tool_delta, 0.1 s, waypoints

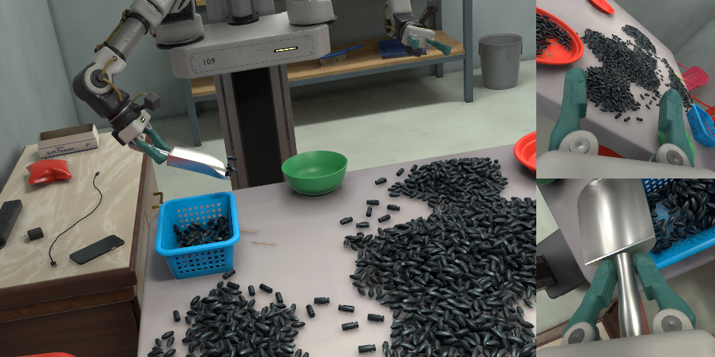R -290 534 1343, 54 84 0, -15 9 -98, 16. L 334 484 1699, 21 8 -97, -91 -36 -22, 72. Camera 717, -5 42 91, 99 13 0

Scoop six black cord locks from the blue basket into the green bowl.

R549471531512496482484 L500500500499500500500
